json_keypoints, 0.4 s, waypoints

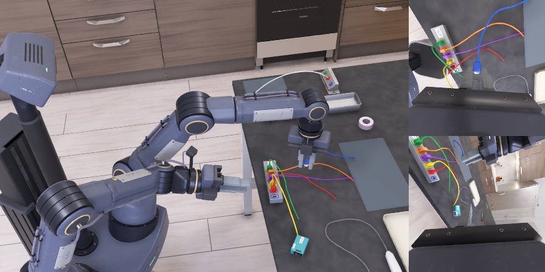R 412 230 192, 82 51 -28, 34 -3 94, 22. L 516 435 125, 0 -3 -100, 98 18 -1, 18. Camera 790 -529 1204, -39 61 -69, 88 48 -7
{"right": {"points": [314.4, 169.6, 224.9, 405.2, 230.8, 171.6, 419.6, 229.7, 211.6]}, "left": {"points": [516.3, 438.6, 245.4, 534.5, 438.0, 125.3, 497.2, 431.1, 125.7]}}

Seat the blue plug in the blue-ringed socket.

{"right": {"points": [334.8, 213.9, 198.3, 433.2, 269.2, 152.4, 443.6, 268.6, 193.6]}, "left": {"points": [529.8, 403.0, 261.5, 537.2, 403.2, 141.3, 519.7, 393.6, 141.9]}}
